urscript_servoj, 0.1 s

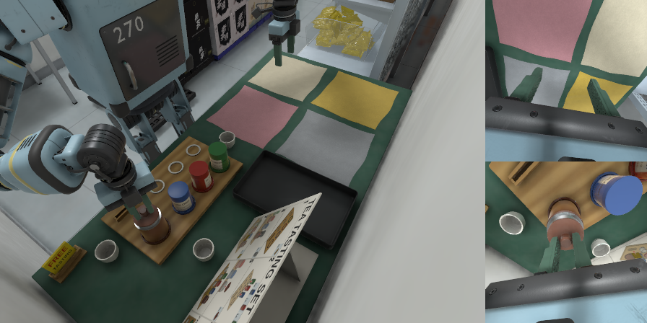R joints 30 55 -28 118 57 -100 59, 372 -348 137, 9 -2 -100, 34 94 1, 22. L joints 73 63 -70 125 76 -93 64, 366 287 215, 9 1 -100, -8 100 1, 75. Torso joints 520. Base. Camera 777 -454 729, -40 48 -78, 80 60 -4
servoj([0.5179, 0.9650, -0.4917, 2.0624, 0.9899, -1.7530, 1.0340]) # right
rq_move(205) # right
servoj([1.2731, 1.0927, -1.2160, 2.1844, 1.3196, -1.6287, 1.1205]) # left
rq_move(81) # left
set_torso([0.520])
set_base([0.000, 0.000, 0.0000])

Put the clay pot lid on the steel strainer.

servoj([0.5151, 0.9672, -0.4894, 2.0627, 0.9904, -1.7489, 1.0327]) # right
rq_move(163) # right
servoj([1.2704, 1.0522, -1.2240, 2.1950, 1.3052, -1.6390, 1.1412]) # left
